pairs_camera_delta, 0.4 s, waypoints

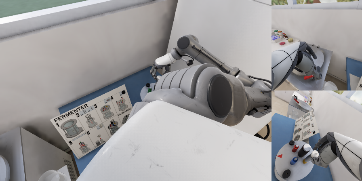R 135 -79 753, -3 62 78, -100 1 -5, 23, tips 15 29 134, 26 69 135, 6 67 135, -11 46 60. L -527 336 358, 14 7 99, 97 19 -15, 18, tips 16 -27 122, 18 -75 123, 7 -47 80, -11 -43 71. Base. Head -64 52. Camera 1613, 0 -62 -79

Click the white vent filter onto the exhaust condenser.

R: position x=+0 y=+1 z=+2 rotation rx=-0.1 ry=+0.0 rz=+0.0 grip=+5 thumb thumb_x=+0 thumb_y=-3 thumb_z=+0 index index_x=+0 index_y=+4 index_z=+0 middle middle_x=+0 middle_y=+4 middle_z=+0 ring ring_x=+0 ring_y=-1 ring_z=+1 | L: position x=+0 y=-1 z=+1 rotation rx=-0.1 ry=+0.0 rz=+0.0 grip=-1 thumb thumb_x=+0 thumb_y=+0 thumb_z=+0 index index_x=+0 index_y=+0 index_z=+0 middle middle_x=+0 middle_y=+0 middle_z=+0 ring ring_x=+0 ring_y=-1 ring_z=+0 | head pan=+0.2 tilt=-0.1
